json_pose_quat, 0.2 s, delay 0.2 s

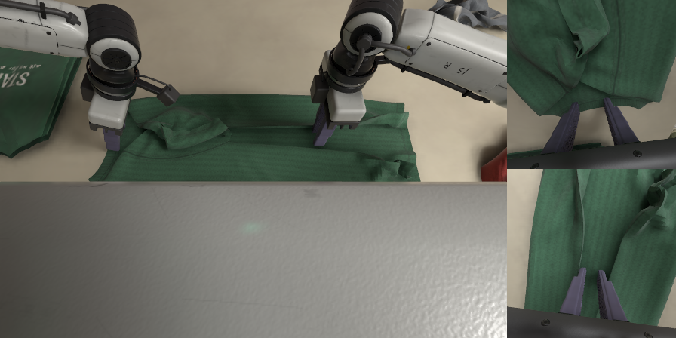R 417 -143 841, 0 0 -100, -100 0 0, 21. L 416 298 843, 0 44 -90, -100 0 0, 45. Base. Head 0 66. Camera 130 0 1300, 41 0 -91, 0 -100 0
{"right": {"position": [0.417, -0.143, 0.841], "rotation": [0.002, -0.708, 0.706, -0.001], "gripper": 0.021}, "left": {"position": [0.416, 0.298, 0.843], "rotation": [0.158, -0.689, 0.688, 0.161], "gripper": 0.045}, "base": [0.000, 0.000, 0.000], "head": [0.000, 1.150]}

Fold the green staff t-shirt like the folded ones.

{"right": {"position": [0.418, -0.143, 0.839]}, "left": {"position": [0.416, 0.301, 0.837]}}
